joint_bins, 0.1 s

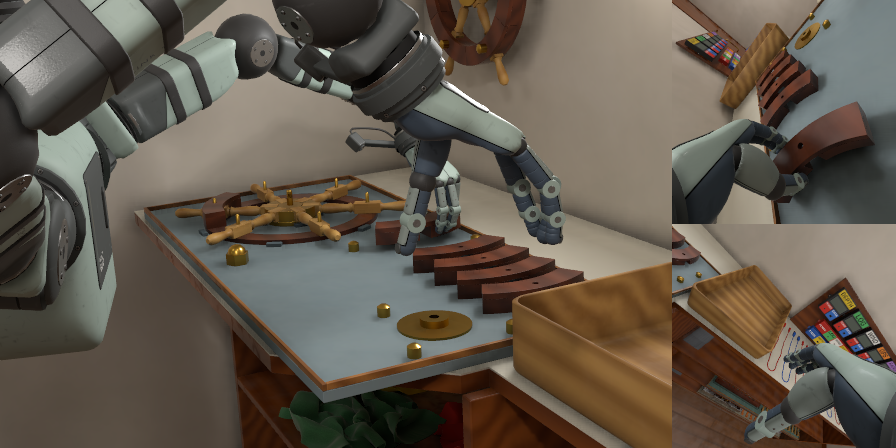R joints 171 65 45 96 83 -19 -68, 442 -410 240, 0 1 -100, 100 7 0, 81, tips 13 -10 103, 18 89 104, 3 90 105, -11 90 102. L joints 120 22 -23 57 -68 -38 -38, 578 314 41, 0 0 -100, -44 90 0, 29, tips 13 -17 104, 19 -58 105, 5 -58 105, -8 -34 51. Torso joints 628. Base. Camera 267 -1051 438, 11 96 -27, 99 -14 -7

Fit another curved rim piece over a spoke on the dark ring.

128 128 128 128 128 128 128 255 128 128 128 128 128 128 128 128 128 128 128 128 137 129 125 132 124 122 131 43 128 128 128 128 128 128 128 128 128 128 128 128 128 128 128 128
